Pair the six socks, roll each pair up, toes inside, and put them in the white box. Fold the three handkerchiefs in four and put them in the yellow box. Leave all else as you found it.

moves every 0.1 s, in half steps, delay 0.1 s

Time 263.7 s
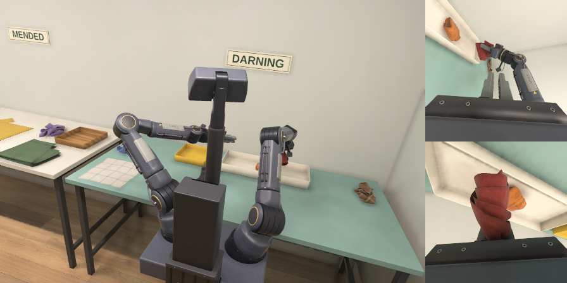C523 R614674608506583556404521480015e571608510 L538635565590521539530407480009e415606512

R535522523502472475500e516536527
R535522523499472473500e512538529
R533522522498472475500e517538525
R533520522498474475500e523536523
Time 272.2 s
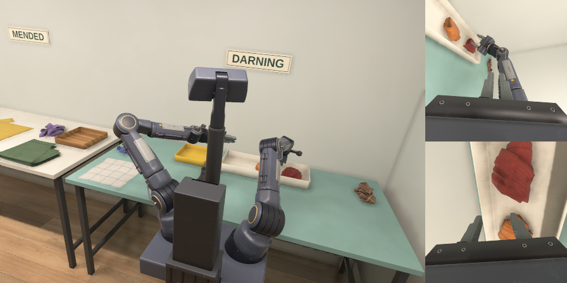C523 R624689624519576562478564427055e574625522 L538635565590521539530407480009e415606512

hold
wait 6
R501498498502500501500
R499496502506504506500
R494492506513514516500
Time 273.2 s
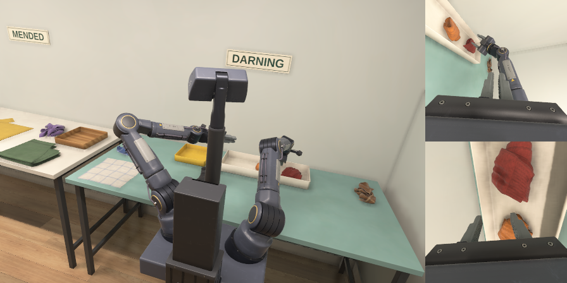C523 R624689624519577562478564427055e574625522 L538635565590521539530407480009e415606512

R491486511524524530500
R490480515530534541500
R492476516538544556500
R492470516543556569500
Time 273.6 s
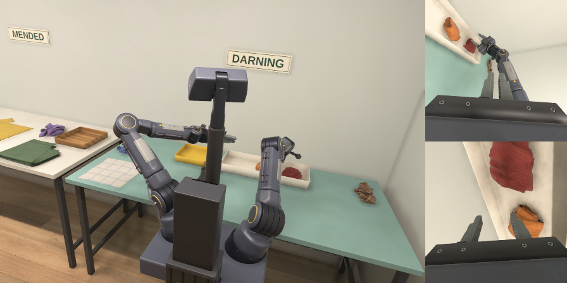C523 R622687626515570569455567442055e576623520 L538635565590521539530407480009e415606512

R499466509545566577500
R504468498546574587500e527470473
R508476484545582596500e534468467
R510486466542590604500e533468464
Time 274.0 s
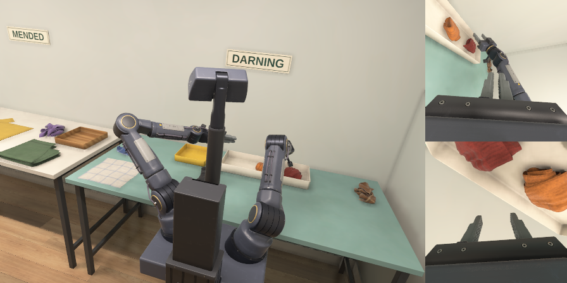C523 R622681629516554582408539492055e580617516 L538635565590521539530407480009e415606512

R504502450534594606500e526468464
R491522430526598610500e525468462
R472538412519598610500e525468459
R449552395508598605500e524470456
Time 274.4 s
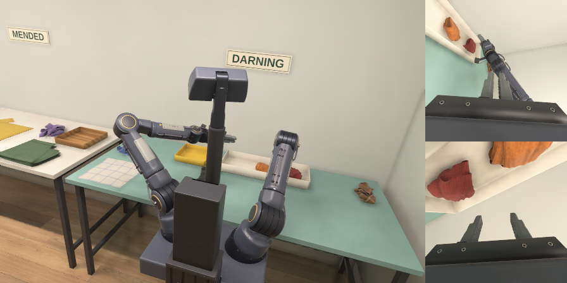C523 R622681619533552579426462556055e586610508 L538635565590521539530407480009e415606512

R423554380498594599500e524470456
R401554371487588589500e521474457
R385546362478582581500e520476458
R375536359470574571500e519480460
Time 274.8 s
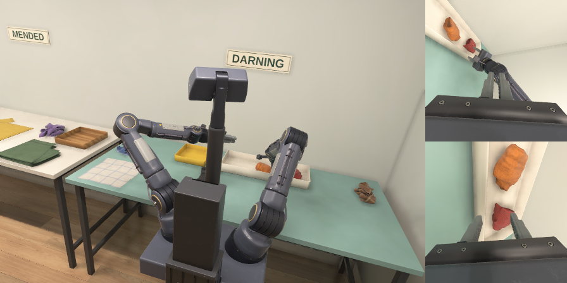C523 R608692596533577555514438578055e590603498 L538635565590521538530407480009e415606512

R378520361464564558500e514482464
R383510364464556548500e512486467
R399500377464544536500e510488471
R415494392467536529500e508490477
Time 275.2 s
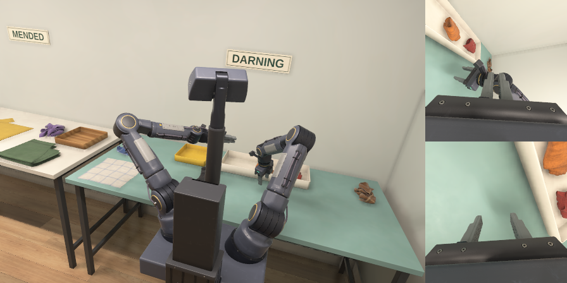C523 R583697567514596523570474566055e593599490 L538635565590521538530407480009e415606512

R436490415472526520500e507492483
R455490437480518513500e505496489
R475494465488510507500
R490498486495504504500
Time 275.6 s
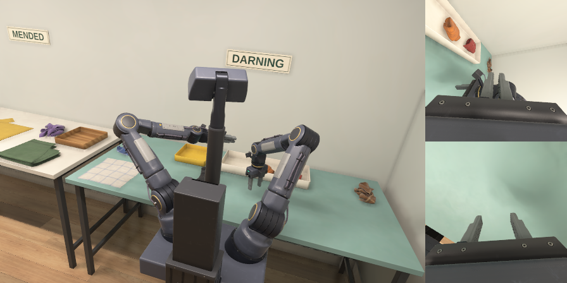C523 R569695548502600502585497553055e594597485 L538635565590521539530407480009e415606512

hold
hold
hold
hold
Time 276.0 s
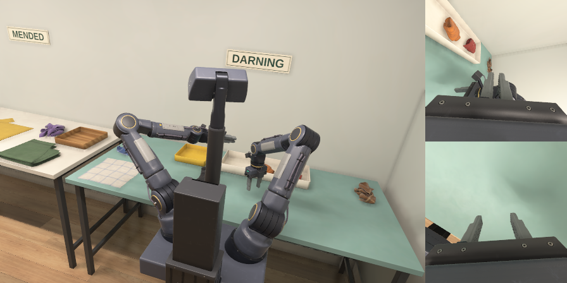C523 R568695547500600500586500551055e594597485 L538635565590521539530407480009e415606512

hold
R500500500
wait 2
R501498498
hold
L499498497498500499500
L499498497495500497500
L501498498491498496500
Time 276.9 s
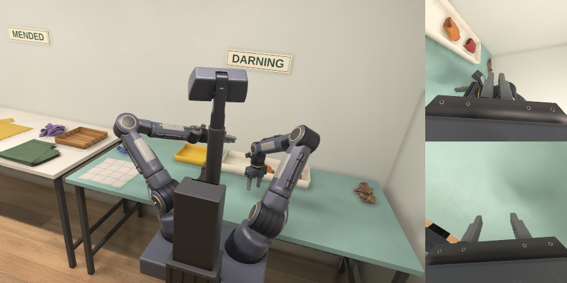C523 R568695547500600500586500551055e594597485 L538635565590521538530407481009e415606512

L501498498486496493500
L499496497479494491500
L499496497474494488500
L499496497468494486500
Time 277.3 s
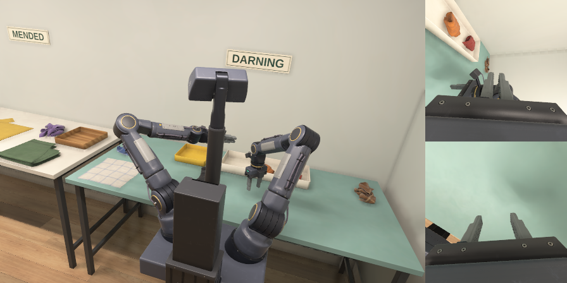C523 R568695547500600500586500551055e594597485 L538635565590521538526404491009e415606512

L499498497463492483500
L498498499457490482500
L501496498452490478500
L500496500449488476500
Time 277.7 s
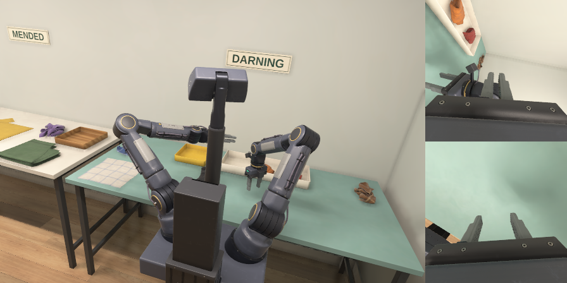C523 R568695547500600500586500551055e594597485 L538634565590520538514403518009e415607512

L498496499441486473500
L498496499437486473500
L499494497432486470500
L499494497428486467500
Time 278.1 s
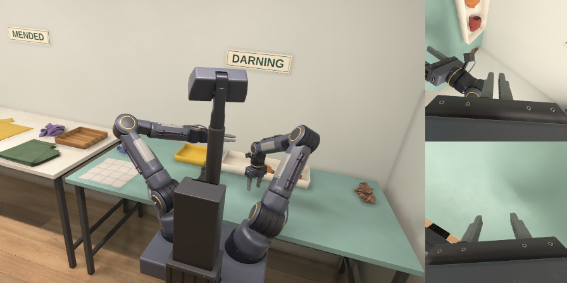C523 R568695547500600500586500551055e594597485 L538634566590519538493418557009e415607513

L498494499424484467500
L498494499420484465500
L501494498414482463500
L498494499411482461500
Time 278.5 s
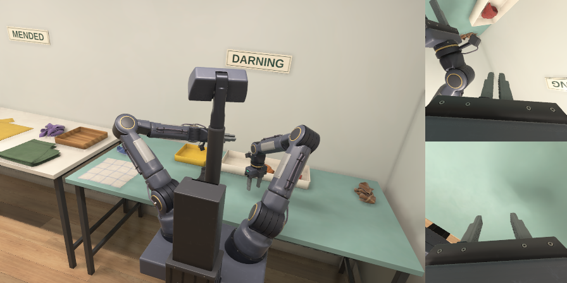C523 R568695547500600500586500551055e594597485 L538633566591518538470464588009e414608513

L498492499406482458500
L498494499400482456500e496508507
L498494499398482455500
L498492499395480455500
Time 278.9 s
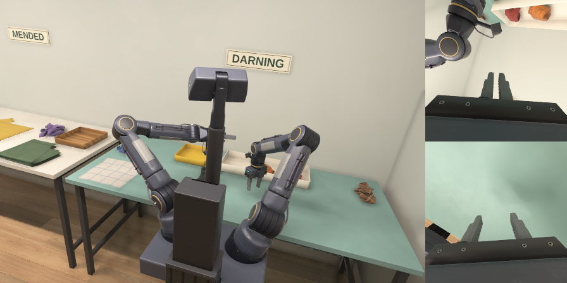C523 R568695547500600500586500551055e594597485 L538632566591517538458537583009e413609514

L498492499392480453500
L498492499389480451500
L498494499387480450500
L497492501384482451500
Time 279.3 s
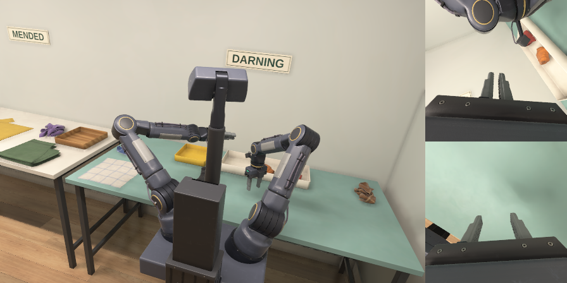C523 R568695547500600500586500551055e594596485 L537631566591515538474594524009e413609513

L498492499383482449500
L498492499377482446500
L498492499376480445500
L498492499377482446500
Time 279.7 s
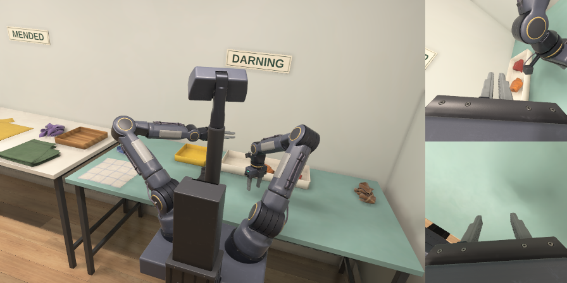C523 R568695547500600500586500551055e594596485 L537629567591514538512581442009e412610514

L498492499373482446500
L498492499373484446500
L497490501371484445500
L497492501374484444500
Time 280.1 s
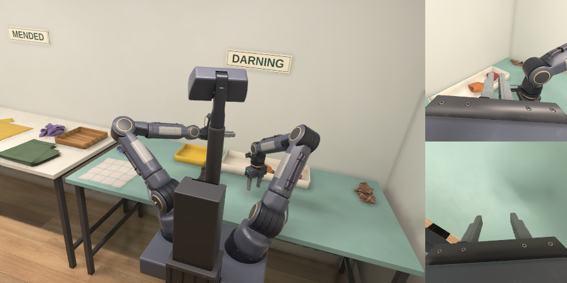C523 R568695547500600500586500551055e594596485 L536628567592512538539495408009e411611514

L498492499370484443500
L497492498371486445500
L496490499372486443500
L497492501370486443500
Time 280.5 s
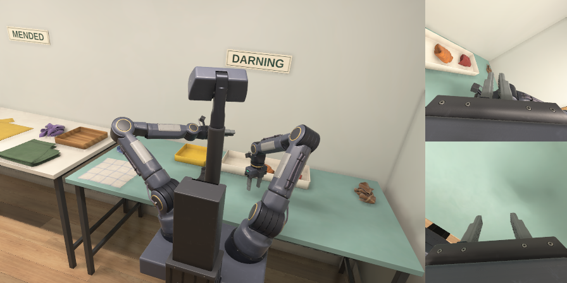C523 R568695547500600500586500551055e594596485 L536627567592510538528414458009e410612515

L498492499375488447500
L498492499377488446500
L496492499377488446500
L496492499377490446500
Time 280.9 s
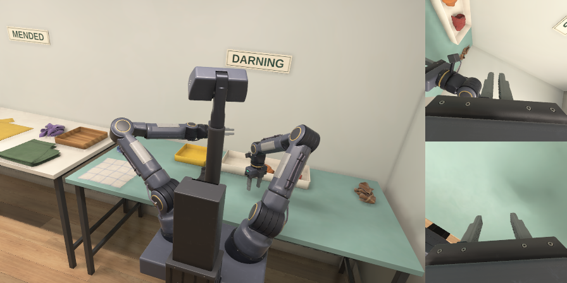C523 R568695547500600500586500551055e594596485 L535625568592509539489412546009e410613515

L498490499382490447500
L498492499384492448500
L498492499381492448500
L496492499389492451500
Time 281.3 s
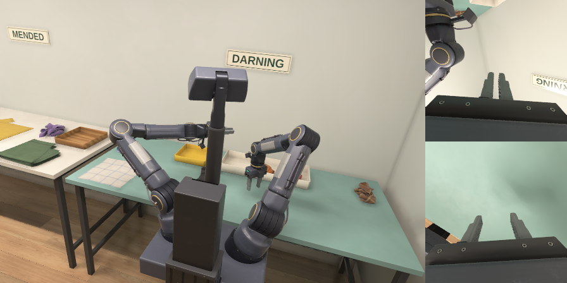C523 R568695547500600500586500551055e594596485 L535624568592506538463488592009e408615516

L497490498389492451500e497506501
L496494499392494453500e501498496
L498492499398494455500
L497492501398496455500
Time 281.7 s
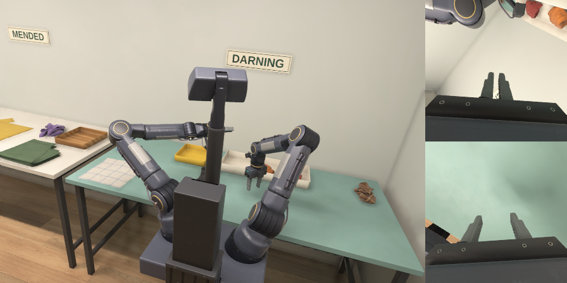C523 R568695547500600500586500552055e594597485 L534622569592505539469568566009e408616515

L497492501401496457500
L496494502408496459500
L497494498411496461500
L498494496416498464500
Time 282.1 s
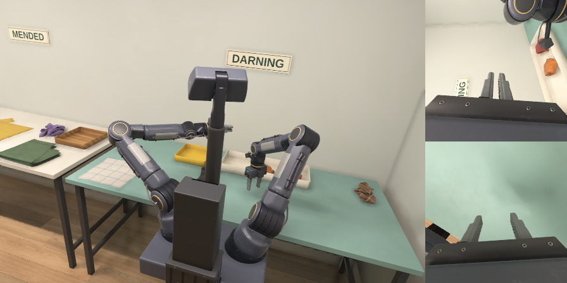C523 R568695547500600500586500551055e594597485 L533621569592503539496600502009e407616516

L498494499422498466500
L498494499425498468500
L498494499430498468500
L498494499435498472500
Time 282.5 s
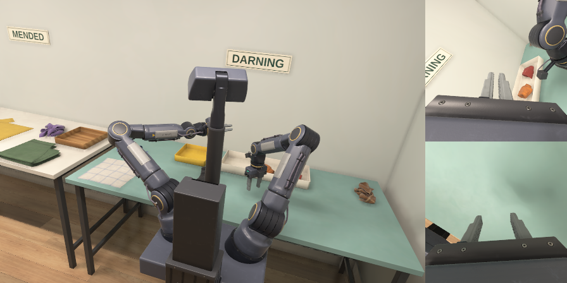C523 R568695547500600500586500551055e594596485 L533620569592502539521582447009e407617516

L498496499439498472500
L498496499444500476500
L498496499450500477500
L499496497455500480500
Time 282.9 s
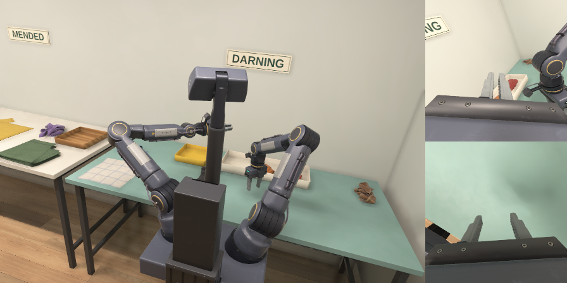C523 R568695547500600500586500551055e594597485 L532619570592501539534546418009e406618516

L499496497460500484500
L499496497467500485500
L498496499473500487500
L499498497478500490500
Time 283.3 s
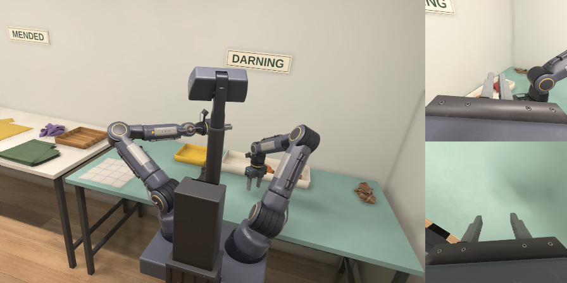C523 R568695547500600500586500551055e594597485 L532619570592500539539515409009e406618516

L499498497484500492500
L499498497489500495500
L499498497
hold
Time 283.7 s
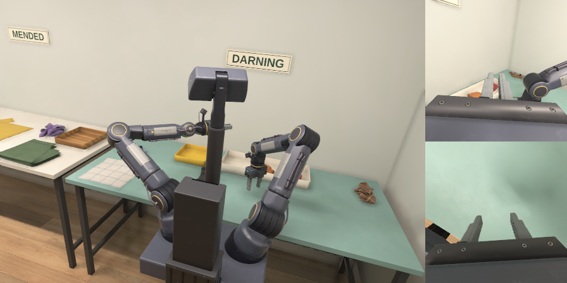C523 R568695547500600500586500551055e594597485 L532619570592500539539500408009e406619516

hold
hold
B500504500
B500513500
B500524500
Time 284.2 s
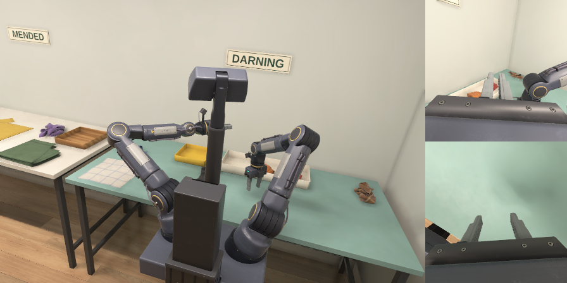C523 R567695547500600500586500551055e594597485 L531619570592500539539500408009e405618516

B500535500
B501545499
B501553499
B501560500
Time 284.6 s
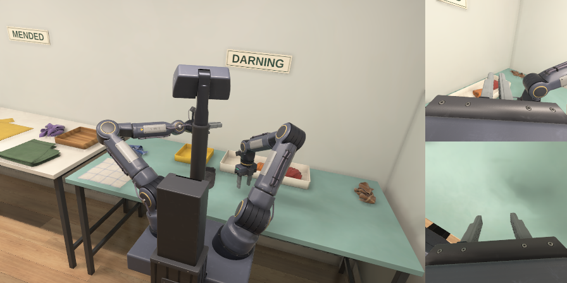C523 R552695552500600500586500551055e581597489 L517619575592500539539500408009e393618520

B500565500
B500569499
B500569499
B501568500
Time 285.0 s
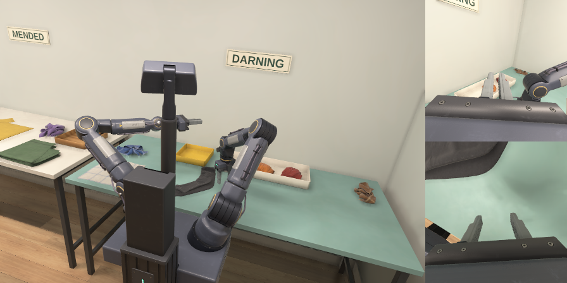C523 R526695560500600500586500551055e556597497 L490619583592500539539500408009e367618528

B501567500
B501563499
B500557499
B500550500
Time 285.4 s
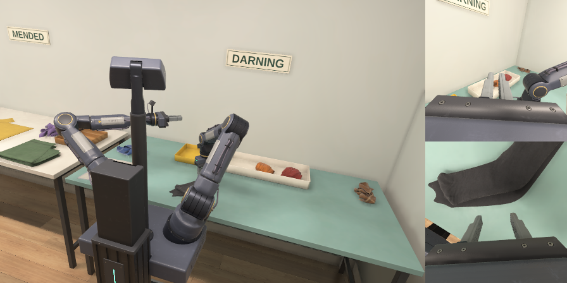C523 R500695568500600500586500551055e529597505 L464619591592500539539500408009e341618537

B500542500
B501530500
B501520500
hold
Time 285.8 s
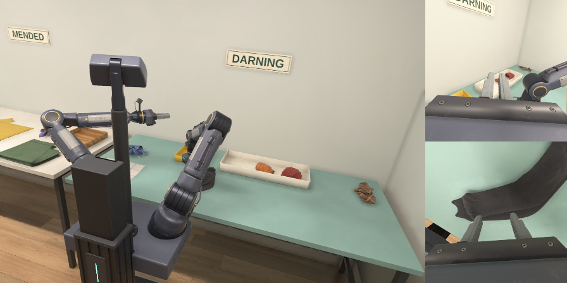C523 R485695573500600500586500551055e512597510 L449619596592500539539500408009e324618542

hold
hold
hold
hold
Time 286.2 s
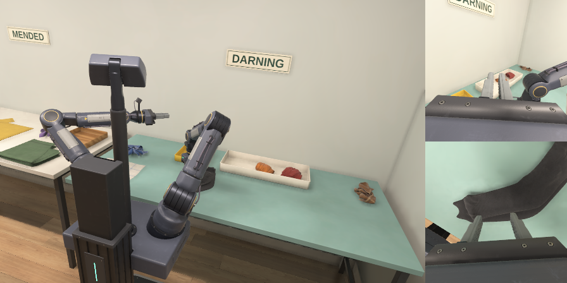C523 R484695573500600500586500551055e510596511 L448619596592500539539500408009e322618543

hold
hold
R499518497500498500486
R499538497500496500500
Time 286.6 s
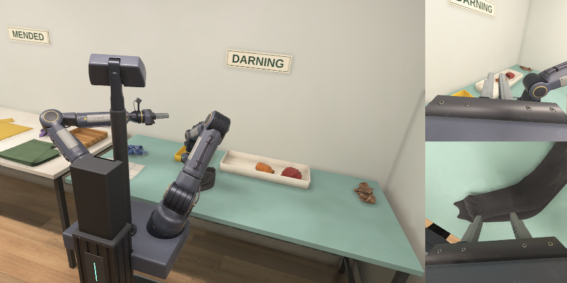C523 R484696573500600500586500551055e510597511 L448619596592500539539500408009e322618543

R499550497500496500500
R501550498500496500500
R501548498502496501500
R499546497502496501500
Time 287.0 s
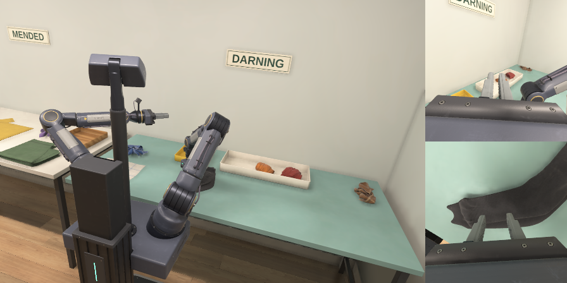C523 R484706573500600500584500554041e511599516 L448619596592500539539500408009e322618543

R499528497
hold
hold
hold
hold
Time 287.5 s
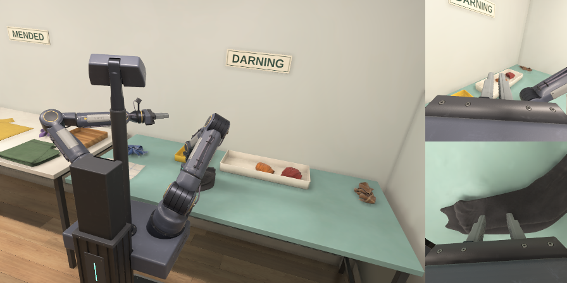C523 R484711573500600500584500555041e511602519 L448619596592500539539500408009e322618543

R501508498
R501518498
R501522498
R501520498
R499512497
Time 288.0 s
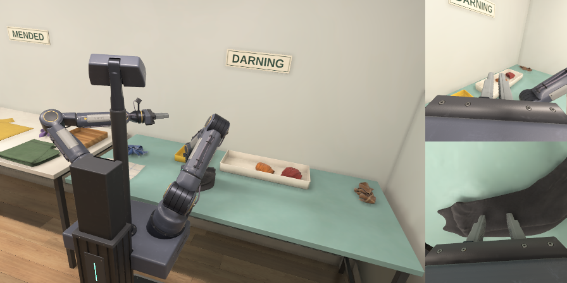C523 R484714573500600500584500555041e511603521 L448619596592500539539500408009e322618543

R499504497
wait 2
R501500498
R501502498
R501504498
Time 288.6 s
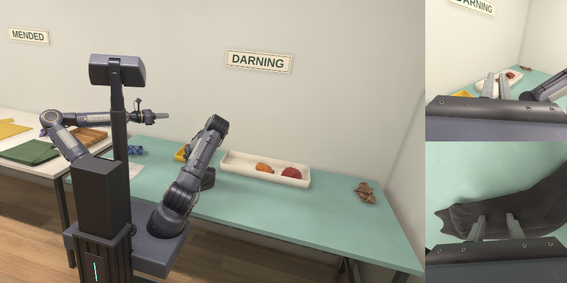C523 R484716573500600500584500555041e511604522 L448619596592500539539500408009e322618543

R499506497
R499506497
hold
R501504498
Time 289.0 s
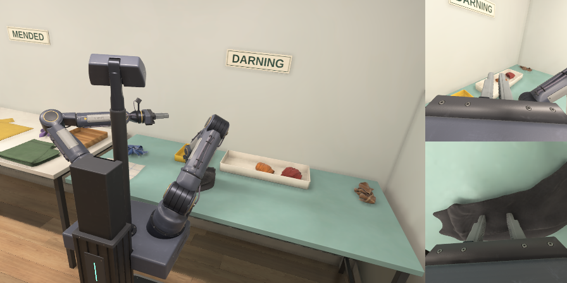C523 R484717573500600500584500555041e511604522 L448619596592500539539500408009e322618543

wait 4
R499504497500500500497
R501504498
hold
R501504498500500500497
hold
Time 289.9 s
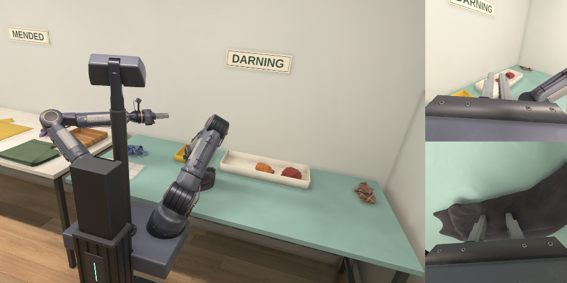C523 R484717573500600500584500555038e511604523 L448619596592500539539500408009e322618543

R501502498500500500497
hold
R501504498500500500497
hold
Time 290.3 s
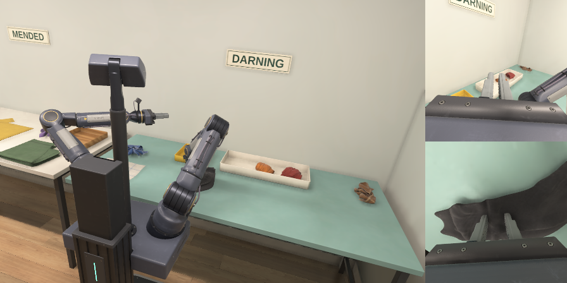C523 R484717573500600500584500555033e511604523 L448619596592500539539500408009e322618543

R501504498500500500497
hold
R501502498500500500497
hold
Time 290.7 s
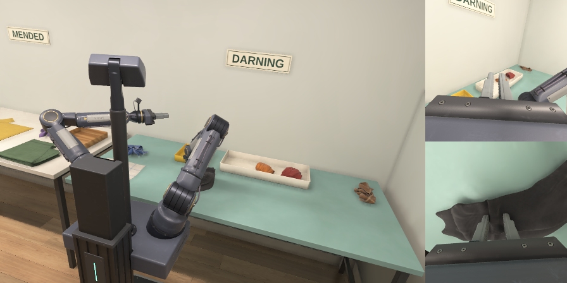C523 R484717573500600500584500555027e511604523 L448619596592500539539500408009e322618543

R499504497500500500497
hold
R501504496500500500497
hold
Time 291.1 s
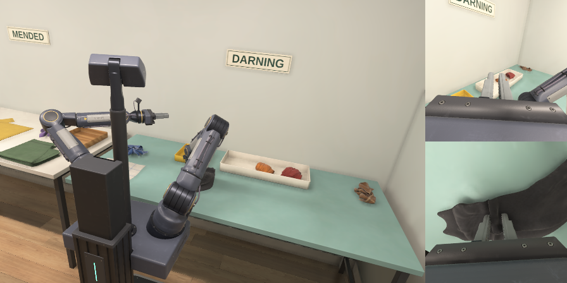C523 R484717573500600500584500555022e511604523 L448619596592500539539500408009e322618543

R502504497500500500497
hold
R501502498500500500497
R501504498
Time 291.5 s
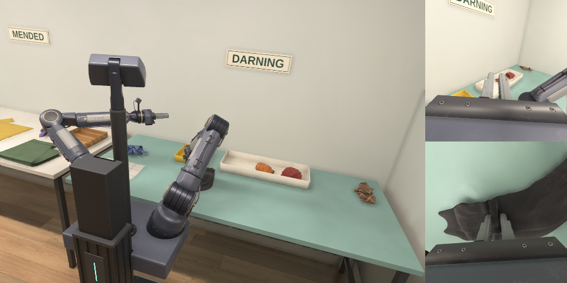C523 R484717573500600500584500555017e511604523 L448619596592500539539500408009e322618543

R501504498500500500497
hold
R502504497500500500497
hold
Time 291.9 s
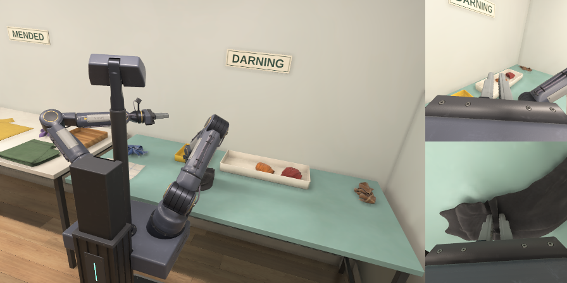C523 R484717573500600500584500555012e511604523 L448619596592500539539500408009e322618543

R502504497500500500497
hold
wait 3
R502502497498500499508
R504504498
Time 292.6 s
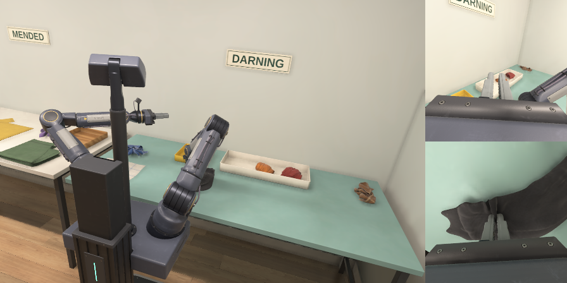C523 R484717573500600500583500555005e511604523 L448619596592500539539500408009e322618543

R503504499
hold
R503504499
R504504501
hold
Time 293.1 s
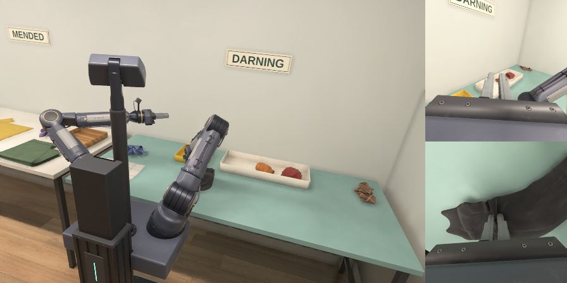C523 R484717573500600500583500555005e511604523 L448619596592500539539500408009e322618543

R506504499
hold
R506502499
hold
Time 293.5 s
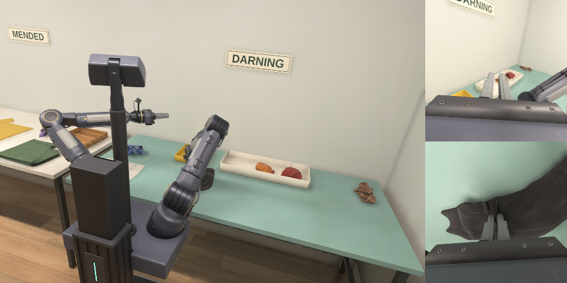C523 R484717573500600500583500555005e511604523 L448619596592500539539500408009e322618543

R504504501
hold
hold
R504504501
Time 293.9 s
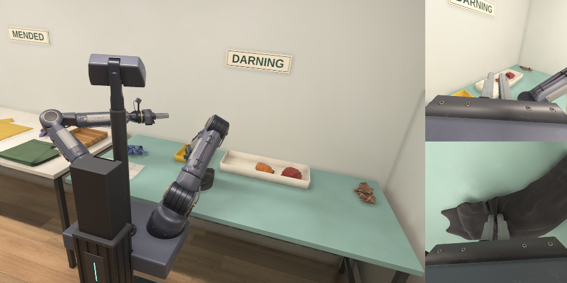C523 R485717574500600499583500555005e511605523 L448619596592500539539500408009e322618543

hold
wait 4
R504504498500500500505
R504502498
hold
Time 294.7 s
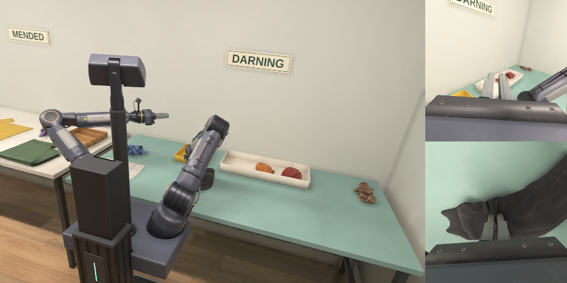C523 R485717574500600499583500555005e511605523 L448619596592500539539500408009e322618543

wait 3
R501502498
hold
hold
R501474498
R503450499503500499500
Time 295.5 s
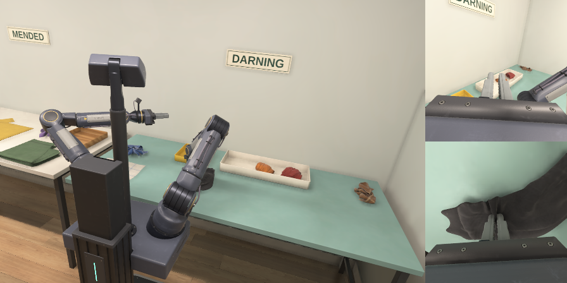C523 R485717574500600499583500555005e511605523 L448619596592500539539500408009e322618543

R507434504504496498500
R512438510505490496500
R518440519507488497500
R524442525507488497500
